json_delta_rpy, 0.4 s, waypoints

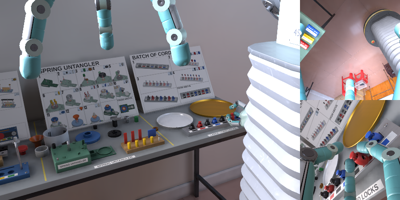R 40 -511 55, 27 -95 -15, -8 14 -99, 26, tips 0 -21 147, 19 11 147, -18 11 147. L 538 262 496, 0 0 -100, 0 -100 0, 142, tips 0 82 147, 71 -41 147, -71 -41 147. Base. Camera 536 581 553, -12 -93 -34, -99 15 -5

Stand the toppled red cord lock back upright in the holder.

{"right": {"position": {"x": 0.9, "y": -4.6, "z": 45.3}, "rotation": {"roll": 2.8, "pitch": -0.9, "yaw": -0.6}, "grip": 0.18, "index": {"index_x": -0.3, "index_y": -0.2, "index_z": -0.1}, "middle": {"middle_x": 0.7, "middle_y": -0.5, "middle_z": 0.1}}, "left": {"position": {"x": -0.1, "y": 0.0, "z": 0.0}}}
